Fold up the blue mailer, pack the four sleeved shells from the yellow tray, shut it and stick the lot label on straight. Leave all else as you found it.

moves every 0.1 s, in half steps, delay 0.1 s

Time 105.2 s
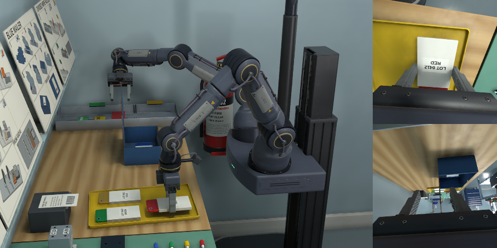C522 R428673760507563423600502510061e495627772 L487704596500600500515500401072e544594612

L483458563500530500500
L480474576500536500500
L480484582500540500500
L479486580500540500500
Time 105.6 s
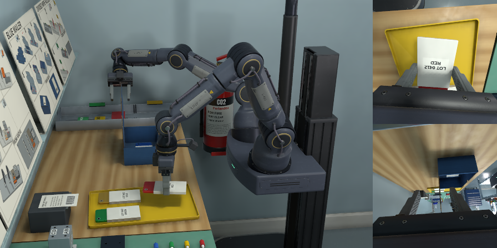C522 R427673760507563423600502510061e495627772 L483698611500600500490500400072e546591616

L478486583502538499500
L478484583500538500500
L480484582501538502500
L480484582501540502500
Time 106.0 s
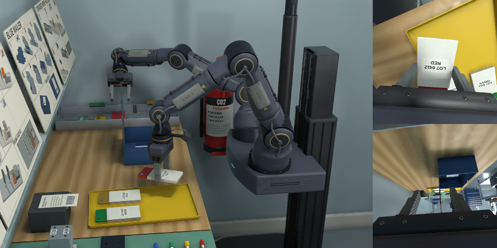C522 R427673760507563423600502510061e495627772 L479695626500600500466500406072e543591620

L478484583500540500500
L478484583500540500500
L479484580501538502500
L480484582503538500500
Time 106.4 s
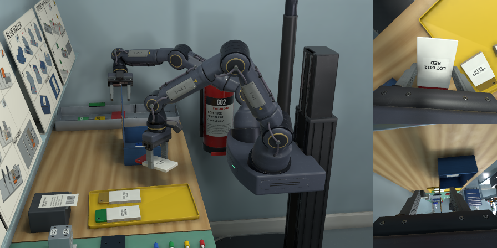C522 R427673760507563423600502510061e495627772 L474692643500600500441500419072e539592624

L478484583500538500500
L478486583500540500500
L477486588500540500500
L477488591500538500500
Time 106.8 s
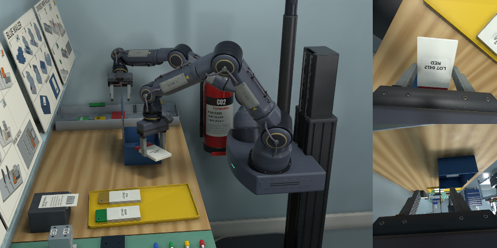C522 R427673760507563423600502510061e495627772 L469689660500600500421500439072e533594630

L478490598500536500500
L477492607501536502500
L478496606501532502500
L478500608501532502500
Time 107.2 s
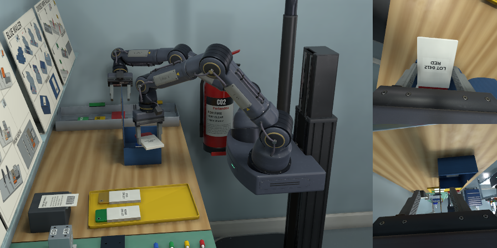C522 R427673760507563423600502510061e495627772 L464688684500600500407500464072e523600642

L478500608500530500500
L477504604501528502500
L481526583501522502500
L484552558501516502500
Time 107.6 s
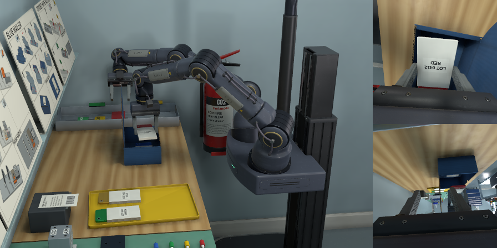C522 R427673760507563423600502510061e495627772 L459690705500600500401500483072e516608656

L491572530500510500500
L493576508
L498566497
L499546496
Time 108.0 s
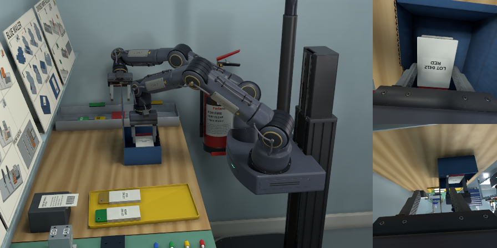C522 R427673760507563423600502510061e495627772 L457703709501600499401501487072e512615660

L500526497501500502500
L502522499
L502512499
hold
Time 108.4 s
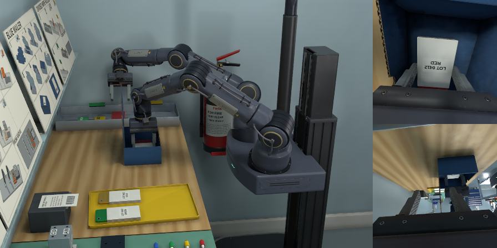C522 R427673760507563423600502510061e495627772 L457710709500600500401500487072e509618661

hold
hold
L502500499500500500514
L502500499500500500513
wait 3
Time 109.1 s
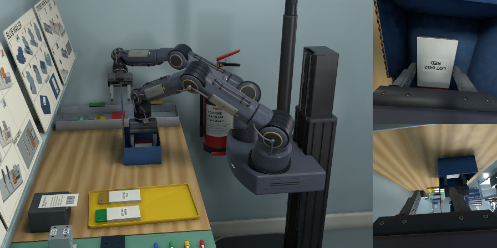C522 R427673760507563423600502510061e495627772 L457710709500600500401500487084e509618661

hold
L503492498
L503460498
L503426498e513476487
L504404495500498500500
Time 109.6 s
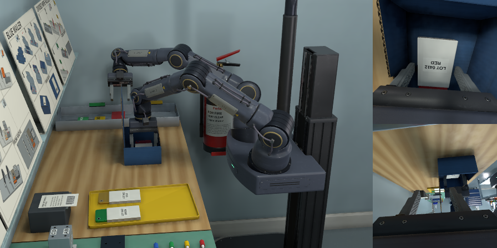C522 R427673760507563423600502510061e495627772 L457707709500600500401500487085e510617661

L507404482500494500500
L518434451500484500500
L528464415500472500500
L536488393500464500500
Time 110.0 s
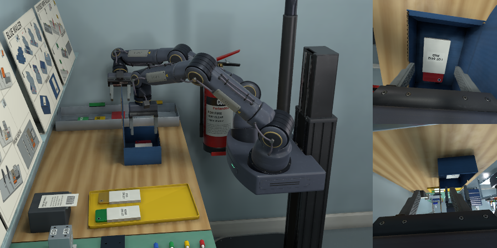C522 R427673760507563423600502510061e495627772 L459689702500600500402500480085e517606652

L536492393500464500500
L532494394500464500500
L527496401500462500500
L519498407500460500500
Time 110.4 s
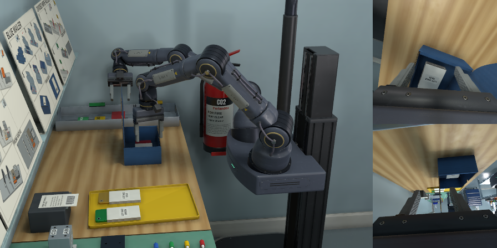C522 R427673760507563423599502510061e495627772 L465688681500600500411500455085e526598639

L509498417499462498500
L499498427499462498500
L494500436500462500500
L490500442500460500500
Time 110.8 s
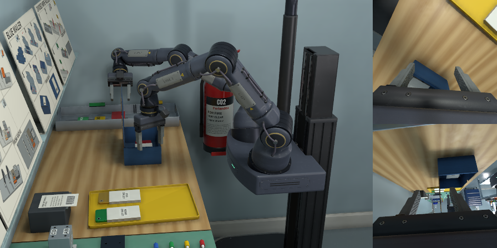C522 R427673760507563423600502510061e495627772 L466688665500600500427500432085e530595633

L487500444500462500500
L484500447500462500500
L482500448500460500500
L481502446500460500500
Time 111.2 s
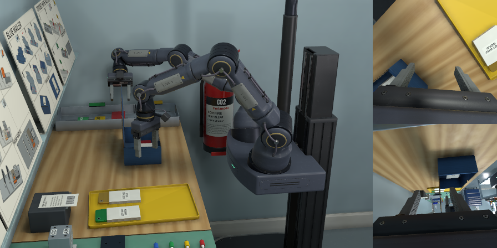C522 R427673760507563423600502510061e495627772 L464688655500600500445500417085e530596631

L480504445500462500500
L478508439500462500500
L475512436500462500500
L470518429498462501500
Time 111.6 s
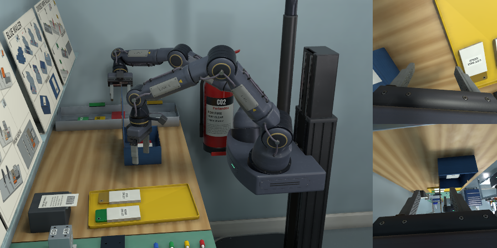C522 R427673760507563423600502510061e495627772 L458690642501600500474500403085e528598628

L464522421498462501500
L461528414500462500500
L458534411500464500500
L464530421500472500500
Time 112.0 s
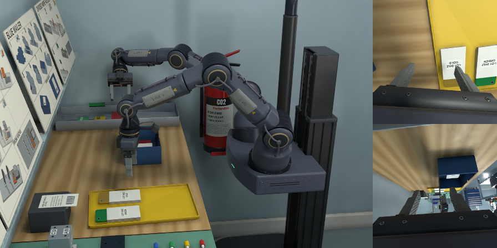C522 R427673760507563423600502510061e495627772 L451694628501600500498500400085e523603626

L472524438500478503500
L486512465500486503500
hold
hold
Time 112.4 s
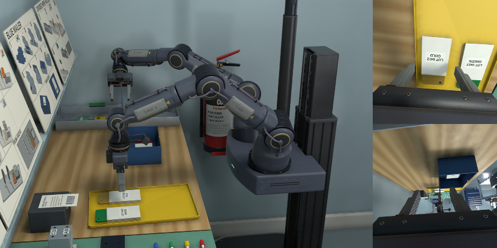C522 R427673760507563423600502510061e495627772 L445699615500600500515500401085e518611622

hold
hold
L500526497
L500550497500502500500
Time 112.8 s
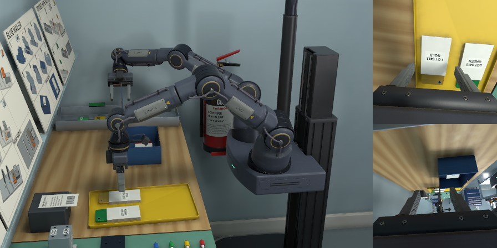C522 R427673760507563423600502510061e495627772 L445699615500600500515500401085e518611622

L500554497
L502538499
L503530498
L502526499
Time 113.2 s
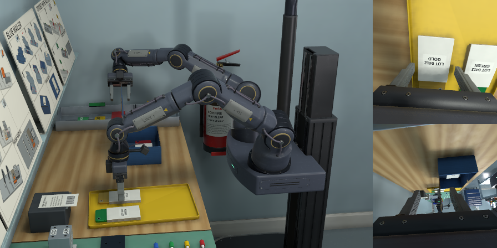C522 R427673760507563423600502510061e495627772 L445708614500600500514500401085e515615621

L502516499
hold
hold
hold
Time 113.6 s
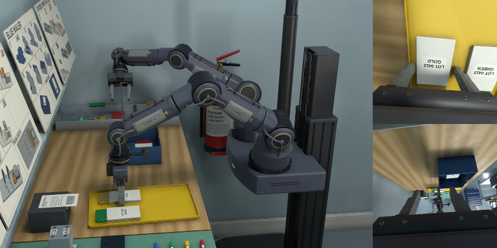C522 R428673760507563423599502510061e495627772 L445711614500600502514502401084e515616621

L503504498
L503496498
L502498496
L502500496
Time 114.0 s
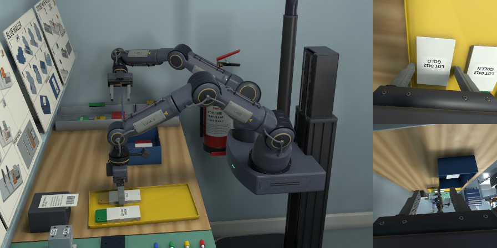C522 R427673760507563423600502510061e494627772 L445710614500600502514502401085e515616621

L502506496
L502512496
L502514496
hold
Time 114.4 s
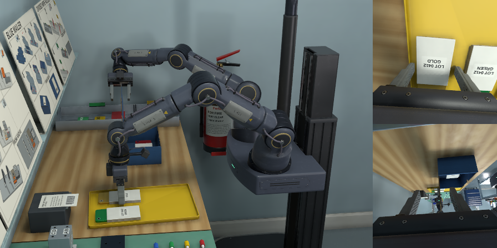C522 R428673760507563423600502510061e495627772 L445710614500600501514501401085e515616621

hold
L502504496
L504496495
hold
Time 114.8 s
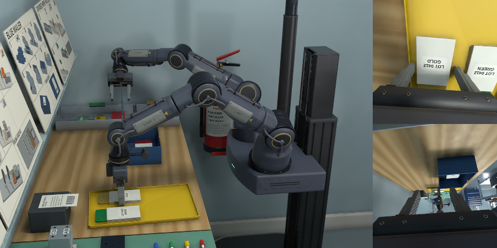C522 R427673760507563423600502510061e494627772 L445710614500600502514502401085e515616620

L502496496
hold
L502498499
L502504499
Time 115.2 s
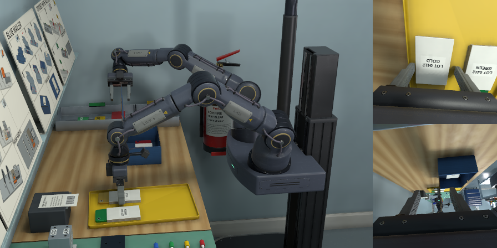C522 R427673760507563423600502510061e495627772 L445710614500600500514500401085e515616621

L502508499
L503508500
L503508500
hold
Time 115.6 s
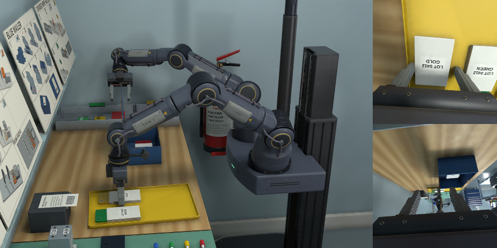C522 R427673760507563423600502510061e495627772 L445712614500600500514500401085e514616621

hold
hold
L502498499500500500493
hold
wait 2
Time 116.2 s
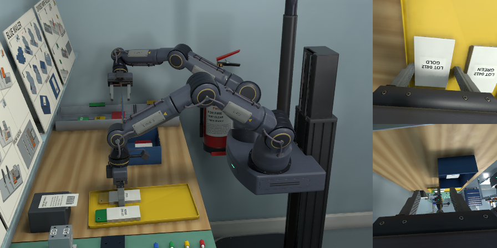C522 R427673760507563423600502510061e495627772 L445712614500600500514500401079e514617621

L503500500500500500493
hold
L503500500500500500493
hold
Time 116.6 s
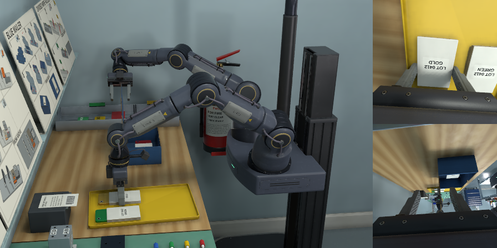C522 R427673760507563423600502510061e495627772 L445712614500600500514500401072e514617621

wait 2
L502484499
L503460500
L507436509500504500500
L521428527500510500500
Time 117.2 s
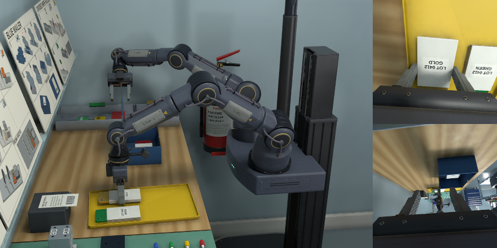C522 R427673760507563423600502510061e495627772 L445707614500600500514500401072e516613622

L536434550500520500500
L551444572500528500500
L557456583500534500500
L557462587500538500500
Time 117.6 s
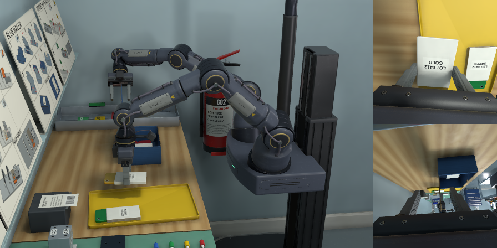C522 R427673760507563423599502510061e495627772 L453695625500600500498500400072e526601625

L551468582500540500500
L542476574502540499500
L533484568502540499500
L527490560500540500500
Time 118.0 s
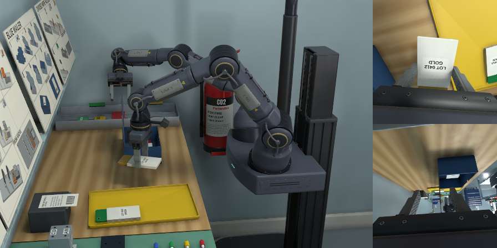C522 R428673760507563423599502510061e495627772 L462689640500600500473500404072e531596628

L524492560500542500500
L523494558500540500500
L520496558502540499500
L519498556500540500500
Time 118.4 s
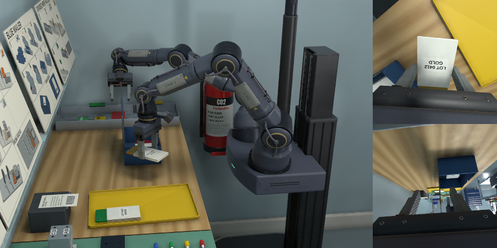C522 R427673760507563423600502510061e495627772 L466688653500600500447500415072e533594630

L514498557500540500500
L512498564500540500500
L507498568500540500500
L500496576500540500500
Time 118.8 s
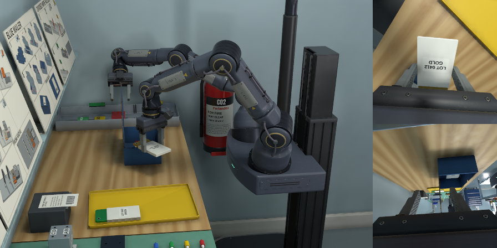C522 R427673760507563423600502510061e495627772 L469688665500600500425500434072e532594633

L489498584500540500500
L479500597500540500500
L471500606501538502500
L465500608501536502500
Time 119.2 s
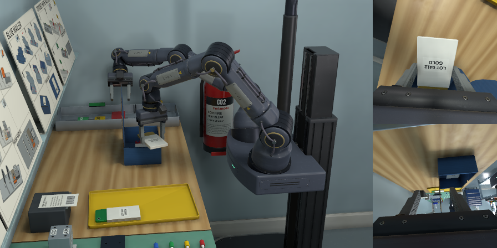C522 R427673760507563423600502510061e495627772 L467688683500600499409500458072e526598641

L464506604501536502500
L466520597500532500500
L473540569501524502500
L481566535
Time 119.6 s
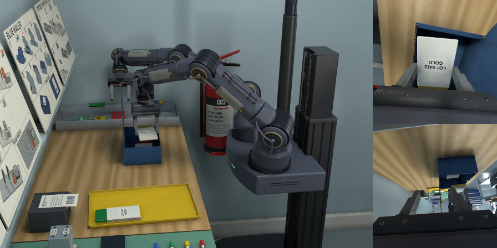C522 R427673760507563423600502510061e495627772 L460690704500600499402500482072e516608655

L491570505
L496556495500500500500
L500536497
L502528499
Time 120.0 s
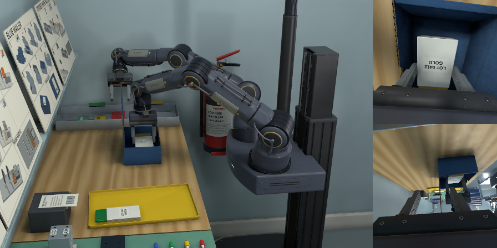C522 R427673760507563423600502510061e495627772 L456704709500600499401500488072e511616660

L503518498
hold
hold
hold
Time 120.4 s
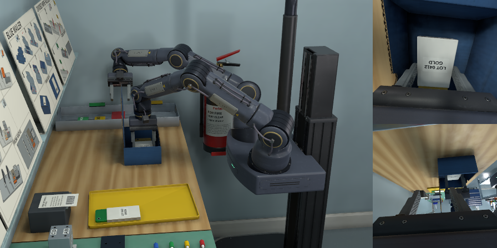C522 R427673760507563423600502510061e495627772 L457707709500600500401500487072e510617660

hold
L503500498
hold
L505500496
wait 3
L502500499500500500514
L502500499500500500513
hold
hold
